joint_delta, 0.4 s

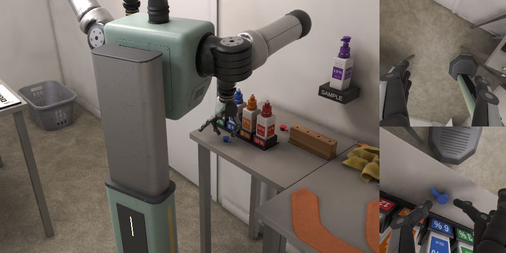R joints 97 16 -124 119 -58 -9 85, 373 -65 892, 0 1 -100, -25 97 1, 41, tips 0 -30 145, 23 102 129, 0 29 146, -23 99 133. L joints -16 128 14 114 -68 31 -140, 442 428 1157, 0 0 -100, 0 -100 0, 126, tips 0 76 145, 23 -74 147, 0 -74 147, -23 -74 147. Torso joints 813. Base. Camera -917 -717 1720, 74 47 -48, 53 -85 -3

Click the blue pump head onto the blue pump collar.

R478496488481511485476476t500514500m500487500r500503497 B500500500
